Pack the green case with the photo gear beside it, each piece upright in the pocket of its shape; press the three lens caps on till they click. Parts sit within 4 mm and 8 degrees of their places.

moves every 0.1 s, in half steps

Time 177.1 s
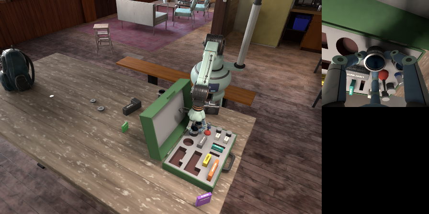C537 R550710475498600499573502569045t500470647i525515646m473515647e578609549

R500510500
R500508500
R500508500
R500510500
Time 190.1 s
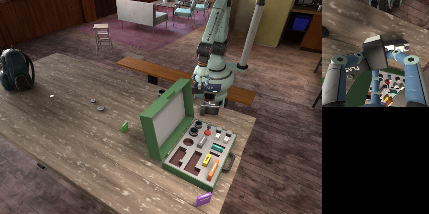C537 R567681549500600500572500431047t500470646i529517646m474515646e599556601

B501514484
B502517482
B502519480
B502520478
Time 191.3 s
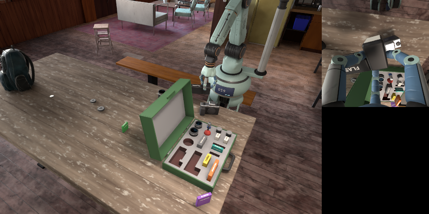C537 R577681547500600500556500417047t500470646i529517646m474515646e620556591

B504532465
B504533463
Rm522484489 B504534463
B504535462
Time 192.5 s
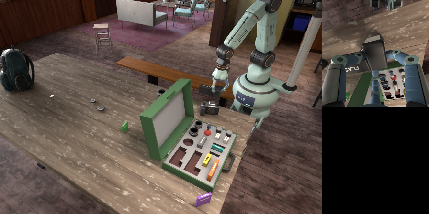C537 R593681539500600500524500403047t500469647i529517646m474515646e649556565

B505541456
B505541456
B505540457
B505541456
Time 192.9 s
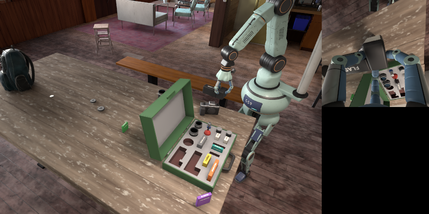C537 R599681535500600500511500401047t500469647i529517646m474515646e657556552

B505540456
B505540456
B505541456
B505540457
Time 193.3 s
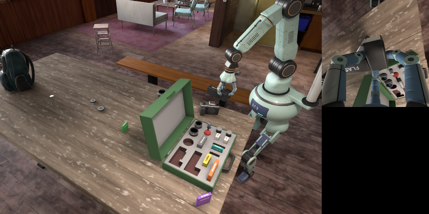C537 R603681530500600500497500400047t500469647i529517646m474515646e664556539

B505540457
B505539458
B505539458
B505538458
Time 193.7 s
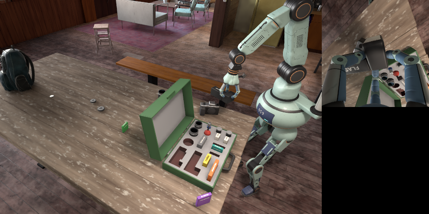C537 R607681523500600500483500401047t500469647i529517646m474515646e668556526

B505538459
B505537460
B504536461
B504535462
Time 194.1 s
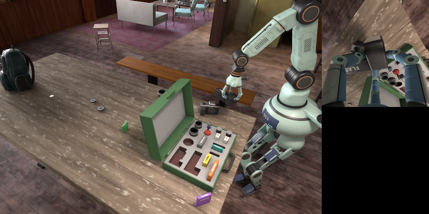C537 R609681518500600500472500404047t500469647i529517646m474515646e671556513

Ri477483490m522486489 B504534463
B504533464
B504531466
B504530467
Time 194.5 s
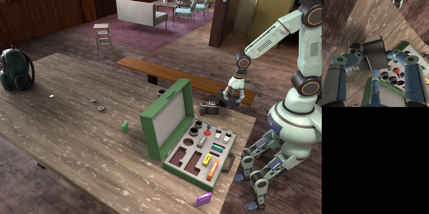C537 R611681513500600500462500408047t500469647i529517646m474515646e672556501

B503529468
B503528470
B503527472
B503525473
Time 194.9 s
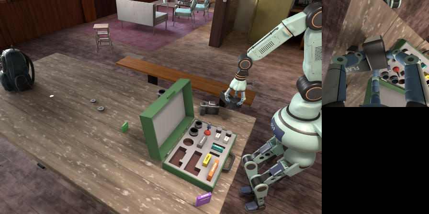C537 R613681508500600500452500412047t500469647i529517646m474515646e671556491

B503524474
B502522476
B502521478
B502519480
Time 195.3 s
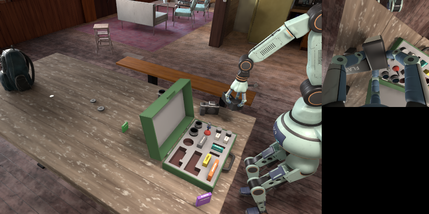C537 R613681505500600500447500415047t500469647i529517646m474515646e670556483

B502517481
B502516482
B501514485
B501512487
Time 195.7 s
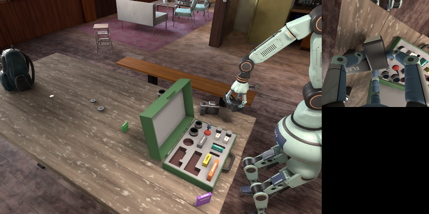C537 R613681501500600500442500419047t500469647i529517646m474515646e669556477

B501511489
B501509490
B501507492
B500505494
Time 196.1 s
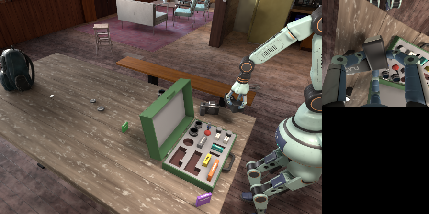C537 R613681500500600500439500421047t500469647i529517646m474515646e669556474

B500503496
hold
hold
R500480500
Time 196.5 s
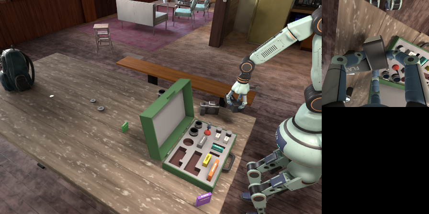C537 R613681500500600500439500421047t500469647i529517646m474515646e669556473

R499460498500504500500
R488450489500510500500
R473454477502516499500
R450462458502522499500
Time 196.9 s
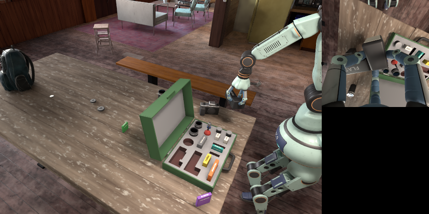C537 R612673498500600500434500425047t500469647i529517646m474515646e673555471

R431472439500526500500t501521491i477483489m521485489
R422484425500524500500
R422496419500520500500
R422502412498518501500
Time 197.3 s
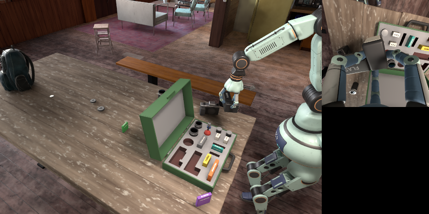C537 R595668482501600501421502439047t500469647i529517646m474515646e665557469

R426506411498514501500
R425510409499512503500
R425512409501512502500
R428514412500512500500
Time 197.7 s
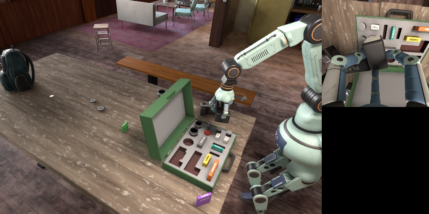C537 R580670465501600501416502446047t500469647i529517646m474515646e652563465

R426518411498512501500
R426520411499512503500
R428522412501512502500
R431528414501514502500
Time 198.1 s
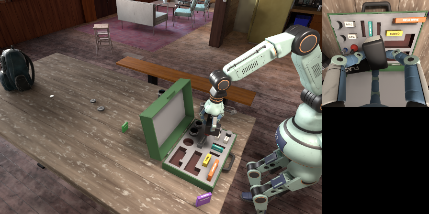C537 R562675443501600502410502456047t500469647i529517646m474515646e638573457

R431534416498514501500
R432542417498516501500
R434550419499518503500
R440558423501518502500
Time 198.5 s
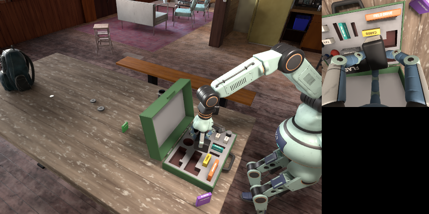C537 R549682427502600501406502466047t500469647i529517646m474515646e625589447

R445564432501516502500
R461564454499510503500t501522491m521486490
R479560475498506501500
R491548492500504500500
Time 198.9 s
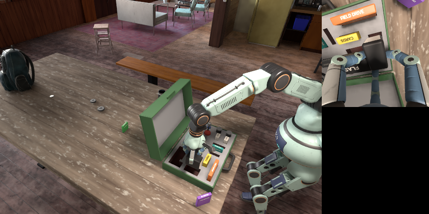C537 R539696415502600501403502475047t500469647i529517646m474515646e616605440

R497538499
R501522502
hold
hold
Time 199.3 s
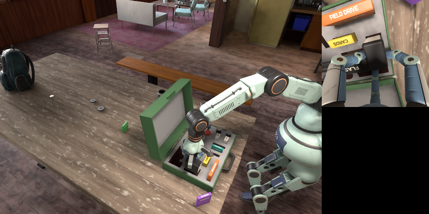C537 R539703414502600501403502476047t500469647i529517646m474515646e615608440

hold
R500498500
R500500500
R502504499501500497500
R502506499
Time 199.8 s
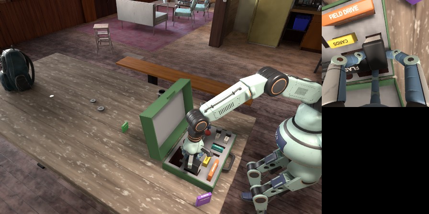C537 R539704414502600501403502476047t500469647i529517646m474515646e615609439

R501506497501498497500
R500506500
R500508500501500497500
R500508500
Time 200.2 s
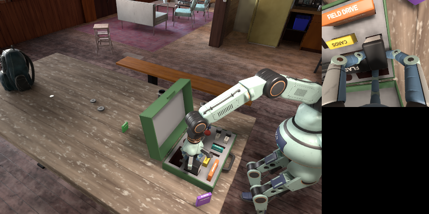C537 R539706414503600502403504476047t500469647i529517646m474515646e614611439

R500508500
R500508500
R501508502
R503508501
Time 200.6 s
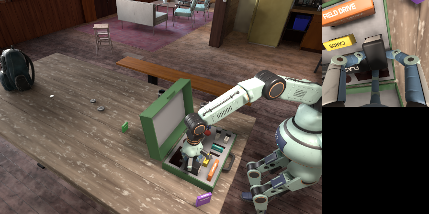C537 R539708414504600502403504476047t500469647i529517646m474515646e613613439

R502508499
R500508500
R500508500
R500508500
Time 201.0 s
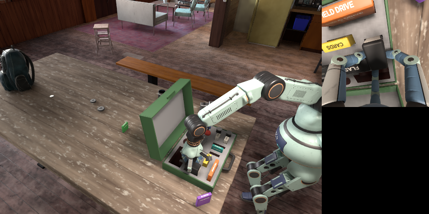C537 R539710414504600502403504476047t500469647i529517646m474515646e613614439

R500506500
R500506500
R500508500
R501508502
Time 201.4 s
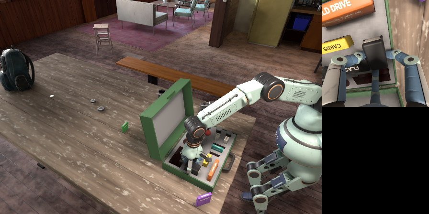C537 R539712414504600502403504476047t500469647i529517646m474515646e613615439

R501508502
hold
Rt501522491i477482489m520487490
hold
hold
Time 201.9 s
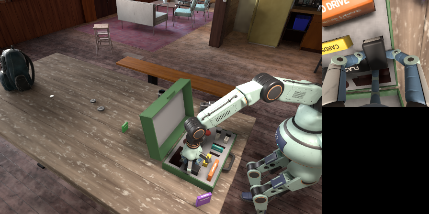C537 R539714414504600502403504476047t500469647i529517646m474515646e612615439

R502500499t500511496i488491496m510493496
Rt500501500i499500500m500499500
R500500500500500500500t500498500i502501500m498501500
Rt500496500i503502500m497502500
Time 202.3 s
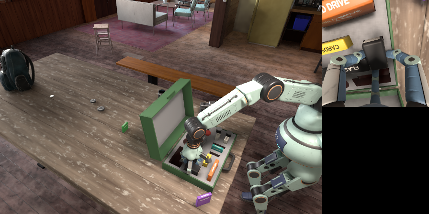C537 R539713414503600502403504476051t500467647i531518646m472516646e612615439

Rt500493499i506503500m494504500
Rt500493499m494504500
Rt500496500i502501500
Rt500499500m498501500
